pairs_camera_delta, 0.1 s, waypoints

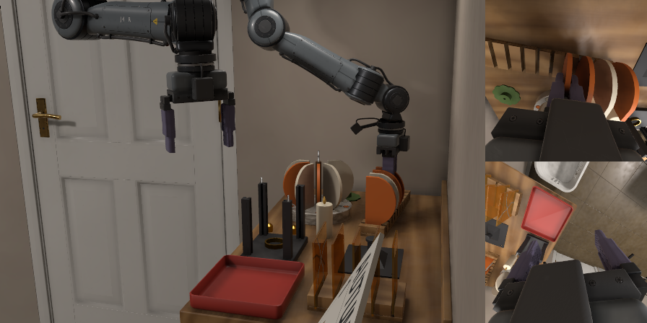R -75 -34 990, 3 97 23, -94 11 -33, 94. L 380 45 1469, 3 97 23, -44 22 -87, 12. Base. Camera 1310, -3 -97 -23

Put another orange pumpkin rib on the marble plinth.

R: position x=+0 y=+0 z=+0 | L: position x=+1 y=+0 z=+1 rotation rx=+0.1 ry=+0.7 rz=+0.2 grip=-12 | base forward=+0 left=+0 turn_left=+0.0
